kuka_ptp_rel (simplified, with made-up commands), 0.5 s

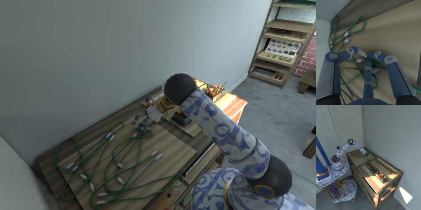R joints -12 54 -42 100 98 72 46, 628 0 879, 45 59 -67, -40 -53 -75, 22, tips 0 -38 149, 9 5 146, -8 5 147. Torso joints 520. Base. Camera 95 378 1537, 56 -54 -63, -71 -70 -3

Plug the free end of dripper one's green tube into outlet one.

GRIP(13.2)
SET_thumb({thumb_x 0.0, thumb_y 13.0, thumb_z -1.5})
